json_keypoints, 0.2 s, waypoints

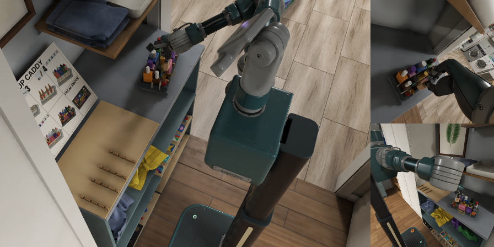R 425 -404 177, 2 -3 -100, 62 -79 4, 6, tips 14 37 124, 24 58 125, 6 59 125, -10 43 56, -22 42 51. Base. Camera 42 571 1321, 15 -52 -84, -93 -36 6
{"arm": {"points": [422.8, -400.0, 296.6, 417.1, -393.6, 176.2, 433.2, -414.1, 177.2], "thumb": [14.5, 37.0, 124.3], "index": [23.5, 57.5, 125.3], "middle": [5.8, 58.6, 125.4], "ring": [-10.5, 42.9, 55.8], "little": [-22.0, 41.7, 50.5]}, "base": [0.0, 0.0, 0.000]}

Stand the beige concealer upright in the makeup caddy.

{"arm": {"points": [424.0, -401.6, 289.8, 420.4, -397.8, 169.5, 432.5, -413.7, 170.3], "thumb": [15.7, 54.1, 118.2], "index": [21.7, 48.2, 121.7], "middle": [5.4, 50.9, 121.7], "ring": [-10.2, 42.4, 56.0], "little": [-21.5, 41.7, 50.5]}, "base": [0.0, 0.2, 0.000]}
